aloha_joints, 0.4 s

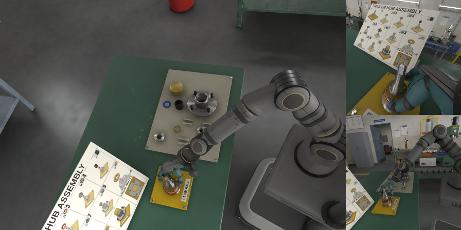R joints -1 34 36 106 35 3 -18, 468 343 52, -17 49 -85, 95 32 -1, 39, tips 13 4 104, 13 74 105, 5 37 61. Torso joints 525. Base. Camera 201 484 1059, 35 -33 -88, -84 -52 -14
[-0.014, 0.601, 0.627, 1.849, 0.613, 0.051, -0.316, 0.48, 0.013, 0.004, 0.104, 0.013, 0.074, 0.105, 0.005, 0.037, 0.061, 0.525, 0.000, 0.000, 0.000]

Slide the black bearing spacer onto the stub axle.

[0.229, 0.499, 0.687, 1.920, 0.635, 0.102, -0.331, 0.47, 0.013, 0.005, 0.104, 0.013, 0.073, 0.105, 0.005, 0.037, 0.063, 0.525, 0.000, 0.000, 0.000]
